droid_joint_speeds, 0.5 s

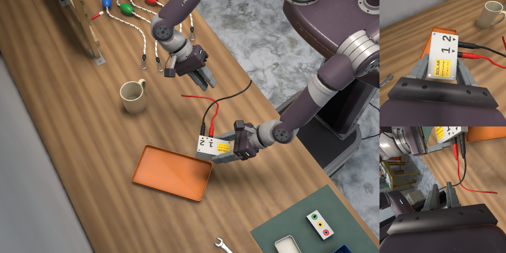R joints 9 47 8 73 -144 -76 -66, 510 -129 254, -21 61 -77, 59 -55 -59, 21. L joints -8 23 73 49 115 29 28, 595 20 149, 60 -52 -60, -74 -65 -18, 64. Torso joints 750. Camera 971 422 1350, -26 -38 -88, -77 63 -4

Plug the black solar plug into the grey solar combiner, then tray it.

[0.35, -0.46, 0.15, 0.50, -0.01, 0.13, -0.16, 0.78, -0.20, 1.33, -1.75, 0.28, -0.74, -0.54, 1.47, 0.43, 0.000]
